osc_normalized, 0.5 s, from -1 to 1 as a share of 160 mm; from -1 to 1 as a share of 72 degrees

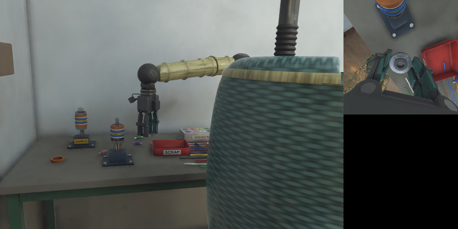R 585 -221 146, 0 0 -100, 1 -100 0, 51. Base. Camera -58 634 433, 52 -83 -20, -85 -53 3

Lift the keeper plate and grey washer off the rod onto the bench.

[-0.019, -0.008, -0.672, 0.000, 0.000, 0.000, 0.18, 0.000, 0.000, 0.000]
